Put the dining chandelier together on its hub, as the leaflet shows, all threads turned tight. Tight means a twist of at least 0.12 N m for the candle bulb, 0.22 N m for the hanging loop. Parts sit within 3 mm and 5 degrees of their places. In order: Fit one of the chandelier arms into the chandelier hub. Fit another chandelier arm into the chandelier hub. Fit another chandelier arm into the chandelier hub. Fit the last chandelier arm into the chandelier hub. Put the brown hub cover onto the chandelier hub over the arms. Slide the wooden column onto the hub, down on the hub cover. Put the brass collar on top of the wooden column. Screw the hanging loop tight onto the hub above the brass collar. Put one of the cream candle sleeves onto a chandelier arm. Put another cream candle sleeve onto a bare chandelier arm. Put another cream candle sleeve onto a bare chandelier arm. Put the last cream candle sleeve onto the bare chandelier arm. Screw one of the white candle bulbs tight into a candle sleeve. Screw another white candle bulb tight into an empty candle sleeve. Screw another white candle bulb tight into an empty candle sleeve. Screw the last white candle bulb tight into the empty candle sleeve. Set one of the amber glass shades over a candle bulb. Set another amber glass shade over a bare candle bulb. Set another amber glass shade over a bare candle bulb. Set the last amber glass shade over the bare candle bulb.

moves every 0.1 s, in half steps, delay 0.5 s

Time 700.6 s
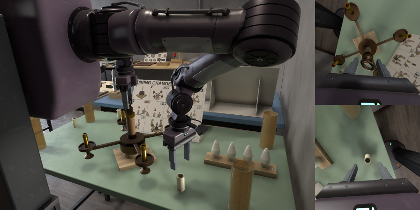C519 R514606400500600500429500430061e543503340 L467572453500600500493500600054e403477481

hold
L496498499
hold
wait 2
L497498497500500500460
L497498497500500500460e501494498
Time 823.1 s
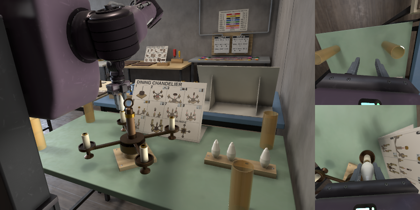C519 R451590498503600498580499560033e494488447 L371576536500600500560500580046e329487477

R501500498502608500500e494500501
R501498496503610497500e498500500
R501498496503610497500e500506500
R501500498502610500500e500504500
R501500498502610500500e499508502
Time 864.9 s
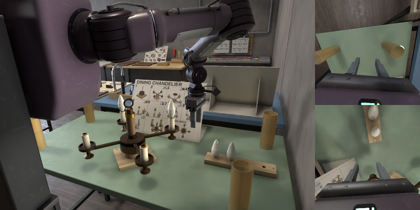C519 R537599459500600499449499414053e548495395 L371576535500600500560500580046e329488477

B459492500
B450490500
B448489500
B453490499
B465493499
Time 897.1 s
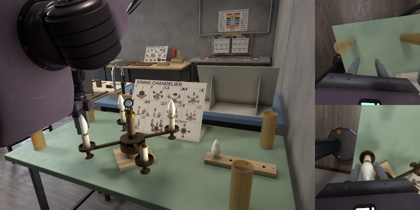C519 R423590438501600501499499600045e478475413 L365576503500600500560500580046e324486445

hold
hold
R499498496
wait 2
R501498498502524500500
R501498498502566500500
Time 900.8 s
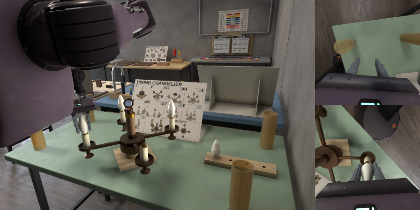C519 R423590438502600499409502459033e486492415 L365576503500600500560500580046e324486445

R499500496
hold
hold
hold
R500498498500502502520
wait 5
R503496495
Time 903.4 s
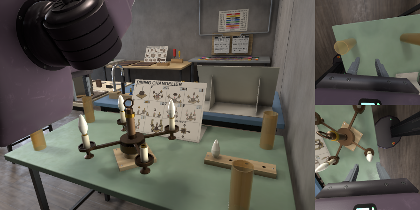C519 R430553438501600501457501410053e492459402 L365576503500600500560500580046e324486445

R600532496500436498500
R600532496500434498500
R600532496500434500500
R600532498500434500500e546524470
R602532497500434500500e555544472
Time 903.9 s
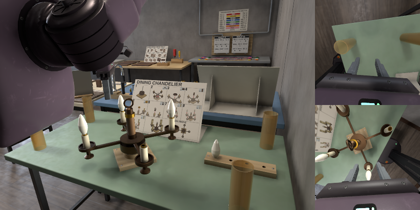C519 R458558438500600501518501402053e510459391 L365576503500600500560500580046e324487445

R602532497500434500500e557556472
R602532497501434498500e553560473
R600532496501434498500e543552473
R600532496500434500500e533544473
R600532498500432500500e527542477
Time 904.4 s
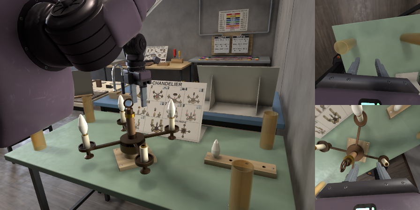C519 R485567438500600500572500430053e524464381 L365576503500600500560500580046e324487445

R600532498501432498500e520536483
R600532496501434498500e514528488
R598534496500434498500e512530491
R598534498500434500500e511538495
R595540499502436500500e509546502
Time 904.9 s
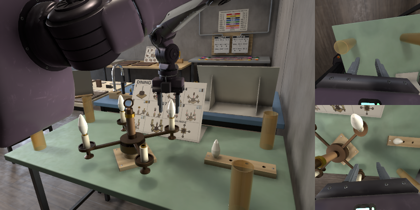C519 R513576438500600500599500485053e536478372 L365576503500600500560500580046e324487445

R590550498501440498500e504546509
R575556496501448498500e500544516
R553560497500460500500e497540521
R533556498502472500500e495540520
R516548500501482498500e496536517
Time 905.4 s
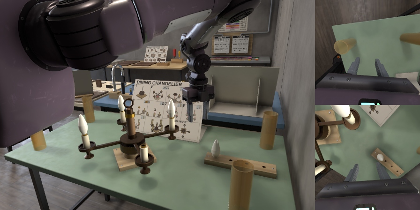C519 R540586438500600500589500545053e540487369 L365576503500600500560500580046e324487445

R504532499500490498500e496522517
hold
hold
hold
hold
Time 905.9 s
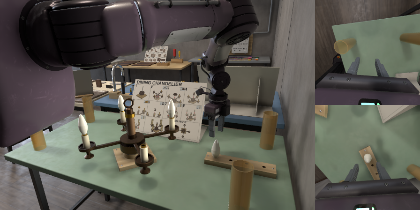C519 R554602438501600501569499572053e539498372 L365576503500600500560500580046e324487445

R499516496
R500536498
R500550498
R500558498
R500558498
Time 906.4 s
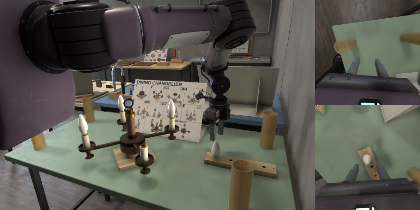C519 R554604438501600501568499573053e539499372 L365576503500600500560500580046e324487445

R500552498
R499538496502500500500
R499524496
R500512498
hold
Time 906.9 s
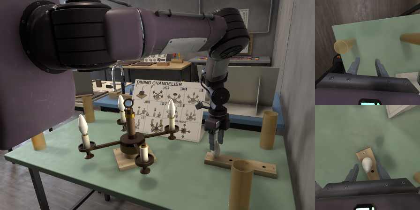C519 R554617438501600500568500573053e537506377 L365576503500600500560500580046e324487445

R500498498
hold
hold
hold
R500498498500500500472
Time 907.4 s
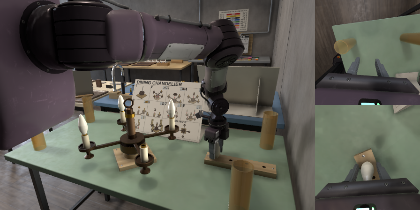C519 R554624438501600501568499573053e536510378 L365576503500600500560500580046e324487445

hold
hold
R499498496
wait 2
R500492498
R500482498
R499466496
R497452497500498500500
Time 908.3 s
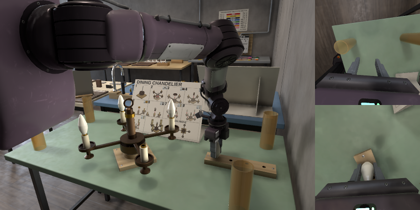C519 R554624438501600501568499573033e536510378 L365576503500600500560500580046e324487445

R484440492500490500500
R461436483500478500500
R440440474500464500500
R424448467499454502500
R415454463499450502500
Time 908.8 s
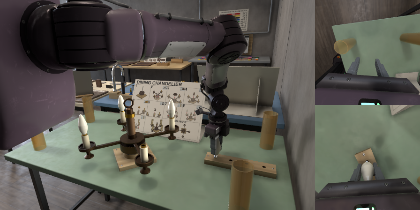C519 R554617438501600501568499573033e537506376 L365576503500600500560500580046e324487445

R413456464500450500500
R413458464500450500500
R413460464500450500500e500474490
R413460464500450500500
R412458462498450500500
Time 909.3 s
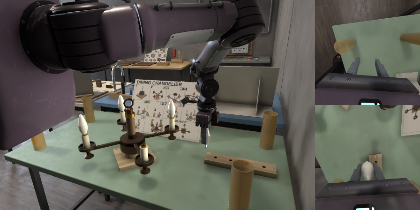C519 R537602431500600501539499592033e542496365 L365576503500600500560500580046e324487445

R412458462499450502500
R413458464500450502500
R415460463500450500500
R415460465500452500500
R422470468498458500500
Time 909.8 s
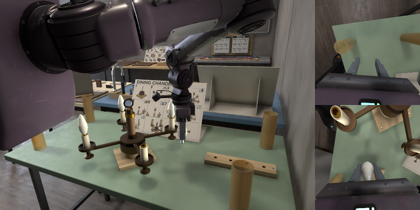C519 R513591421501600502491498600033e542489360 L365576503500600500560500580046e324487445

R433484471498468500500
R454498478500480502500e486490528
R479510489500490502500
R493514496
R499514496
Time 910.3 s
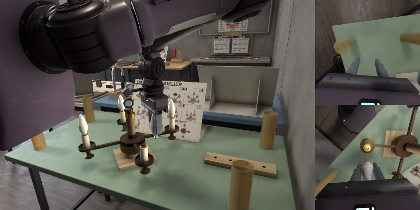C519 R490580412500600502448499586033e540484364 L365576503500600500560500580046e324487445

R499508496
hold
R500500498
hold
hold
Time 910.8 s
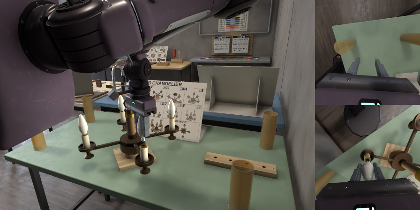C519 R484583410499600501440499580033e538483369 L365576503500600500560500580046e324487445

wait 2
R499504496
R499508496
R500510498
R501510498
R501510498
R501510498
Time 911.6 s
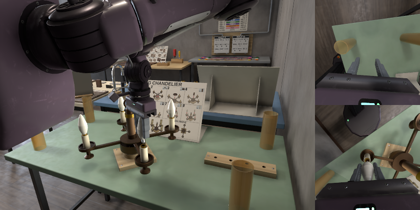C519 R483583410499600501440498580033e538484369 L365576503500600500560500580046e324487445

R501510498
R500510498
R500508498
R500498498
hold
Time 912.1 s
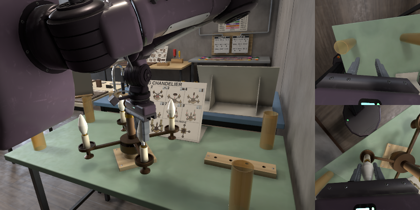C519 R483587410499600501440498580033e538485370 L365576503500600500560500580046e324487445

hold
hold
hold
hold
R500500500500546500500
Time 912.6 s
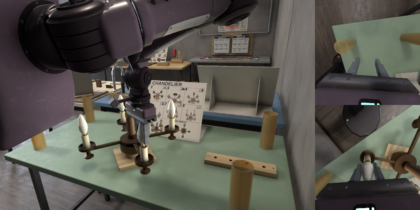C519 R483588409499600501440499580033e538486371 L365576503500600500560500580046e324487445

R500500500500592500500
R502500500500608500500
R502500500500610500500e504510499
R500500498500610500500
R500500498500610500500
R500502498499610502500e502510500
R500502498499610502500
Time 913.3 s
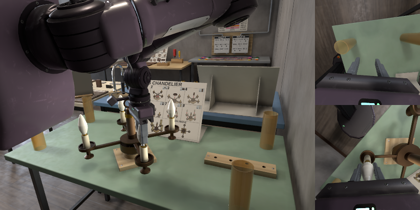C519 R483588410499600501480499598033e539488370 L365576503500600500560500580046e324487445

R501502498498610500500
R501502498498610500500
R500500500498610500500e499504504
R500500500500610500500
R500500500500610500500
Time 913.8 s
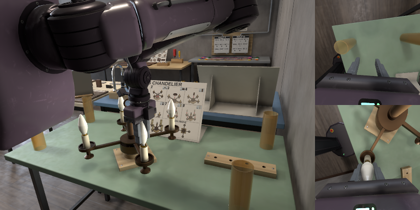C519 R483588410499600501574500567033e540491370 L365576503500600500560500580046e324487445

R500500498500610500500
R500500498499610502500e500506500
R500500498499610502500e495488505
R500500500500610500500
R500500500500610500500e497504505
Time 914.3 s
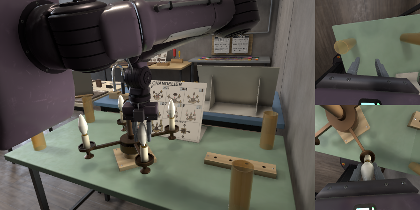C519 R483588410499600501595501470033e540494369 L365576503500600500560500580046e324487445

R500500498498610500500
R500500498499610502500
R500500498500610502500e501506498
R500500498500610500500e494486510
R500500500498610500500
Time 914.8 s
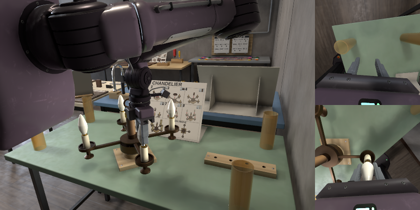C519 R483588410499600501523501403033e540494369 L365576503500600500560500580046e324487445

R500500500499610502500e499500502
R500500498499610502500
R500500498498610500500
R501500498500610500500e499510502
R502500500500602502500
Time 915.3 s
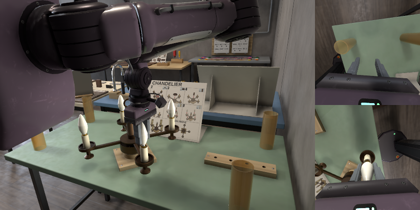C519 R483588410499600501427500431033e540494369 L365576503500600500560500580046e324487445

R500500500500564502500
R500500498500524500500
hold
hold
R500500500500498500512
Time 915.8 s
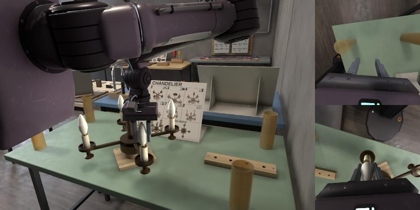C519 R483588410499600501406499535033e541496368 L365576503500600500560500580046e324487445

hold
hold
R500500498500500500500
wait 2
R501498496500492500500
R501498498500452500500
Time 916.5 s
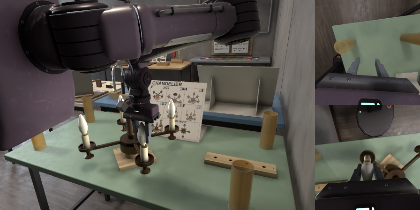C519 R483588410499600501411499545033e541497368 L365576503500600500560500580046e324487445

R501500498501410498500e499488504
R500500498501390498500
R500498498501386498500
R500500498500386498500e498488507
R501500498500386498500
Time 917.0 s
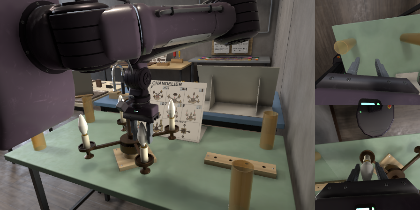C519 R483588410499600501405499531045e541497368 L365576503500600500560500580046e324487445

R501498498502386500500
R499498496502386500500e500488500
R499498496501386498500
R500500498500386498500
R501500498500386498500e497488505
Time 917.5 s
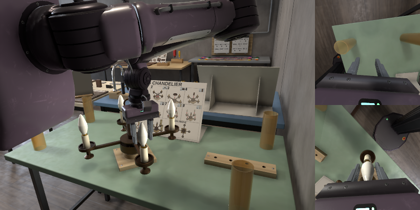C519 R483589410500600501420500440045e540494370 L365576503500600500560500580046e324488445

R501498498501386498500
R500498498502386500500
R501500498500386498500e496486507
R501500498500386498500
R500498498502386500500
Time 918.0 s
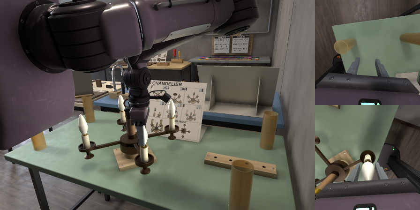C519 R483588410499600501515501401045e539491370 L365576503500600500560500580046e324487445

R500500498502386500500e495486503
R501500498501386498500
R501498496500386498500
R501498496500386498500
R501500498501386498500e502506500
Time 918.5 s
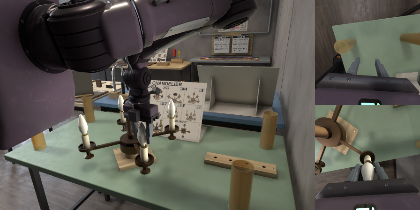C519 R483588410500600501597501477045e538488371 L365576503500600500560500580046e324487445

R500500500502394500500
R501500498500434500500
R501498498
hold
R499498496500500500500
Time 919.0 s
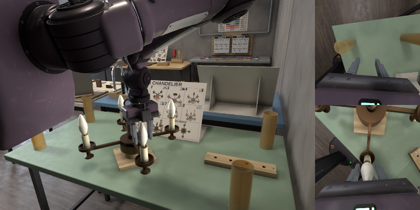C519 R483588410500600501574499567045e538485372 L365576503500600500560500580046e324487445

R501500496500500500480
R501500498
hold
hold
hold
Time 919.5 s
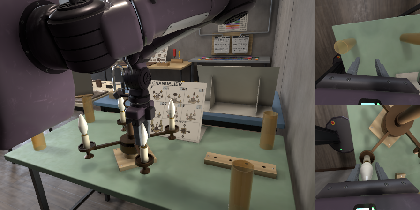C519 R483588410500600502542498591045e538485371 L365576503500600500560500580046e324487445

hold
R500500498500508500500
R500500498500548500500
R501500498500590500500
R502500500500608502500e502510500
R501500498500612502500
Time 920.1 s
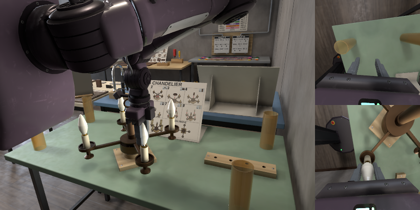C519 R483588410500600502542499591033e538485371 L365576503500600500560500580046e324487445

R500498498500614502500
R500498498500614502500
R500500498500612502500e499508502
R500500498500612502500
R500498498500612502500
